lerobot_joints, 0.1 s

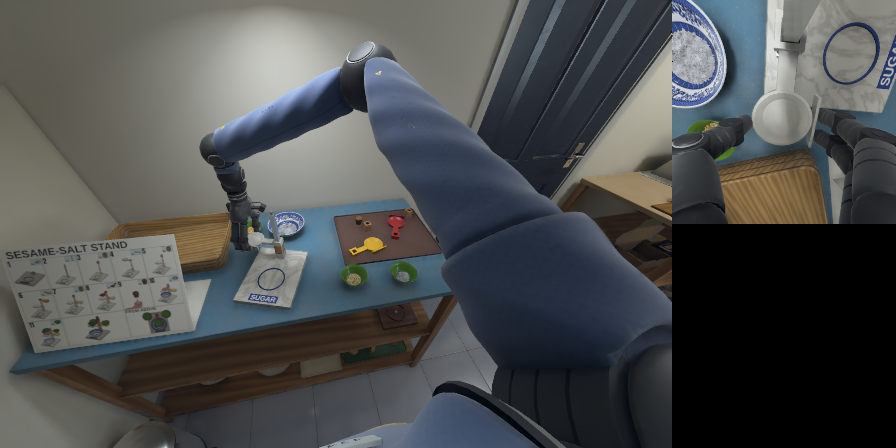R joints 108 9 -122 85 -62 21 13, 834 39 111, -2 1 -100, -89 46 2, 82, tips 0 -53 176, 15 52 178, -15 51 178. Torso joints 728. Base. Head -22 40. Camera 138 -34 703, 71 -28 -65, -37 -93 0
{"j1.pos": 108.0, "j2.pos": 9.5, "j3.pos": -121.8, "j4.pos": 85.2, "j5.pos": -62.4, "j6.pos": 20.9, "j7.pos": 13.2, "grip.pos": 54, "thumb_x.pos": 0.0, "thumb_y.pos": -53.0, "thumb_z.pos": 176.4, "index_x.pos": 15.2, "index_y.pos": 51.7, "index_z.pos": 178.3, "middle_x.pos": -15.2, "middle_y.pos": 50.8, "middle_z.pos": 178.2, "t1.pos": 727.8, "forward.pos": 0.0, "left.pos": 0.0, "turn_left.pos": 0.0, "pan.pos": -21.6, "tilt.pos": 39.8}

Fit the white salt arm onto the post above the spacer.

{"j1.pos": 108.2, "j2.pos": 9.6, "j3.pos": -121.6, "j4.pos": 85.4, "j5.pos": -62.5, "j6.pos": 21.0, "j7.pos": 13.3, "grip.pos": 63, "thumb_x.pos": 0.0, "thumb_y.pos": -60.1, "thumb_z.pos": 176.4, "index_x.pos": 15.2, "index_y.pos": 59.2, "index_z.pos": 178.3, "middle_x.pos": -15.2, "middle_y.pos": 58.3, "middle_z.pos": 178.2, "t1.pos": 727.9, "forward.pos": 0.0, "left.pos": 0.1, "turn_left.pos": 0.0, "pan.pos": -21.6, "tilt.pos": 39.9}
